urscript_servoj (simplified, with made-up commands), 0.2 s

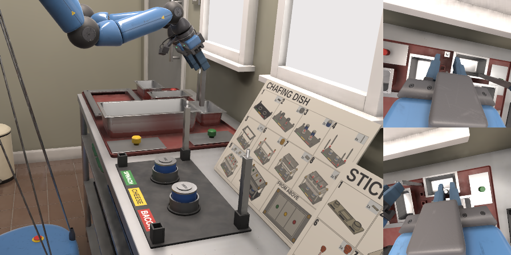R joints -13 28 79 -7 -74 13, 711 -99 234, 57 0 -82, 0 -100 0, 15. L joints -15 34 64 -10 -65 17, 740 71 203, 56 0 -83, 1 -100 0, 34. Torso joints 816. Base. Camera 152 -1456 490, 34 88 -32, 94 -34 4
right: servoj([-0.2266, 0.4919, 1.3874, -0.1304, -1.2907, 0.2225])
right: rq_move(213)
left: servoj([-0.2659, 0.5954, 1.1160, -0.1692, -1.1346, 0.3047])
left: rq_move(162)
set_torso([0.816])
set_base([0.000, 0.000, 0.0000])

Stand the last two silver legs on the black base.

right: servoj([-0.2270, 0.4936, 1.3845, -0.1307, -1.2895, 0.2230])
right: rq_move(235)
left: servoj([-0.2604, 0.6315, 1.0232, -0.1726, -1.0792, 0.3141])
set_base([0.000, 0.000, -0.0002])
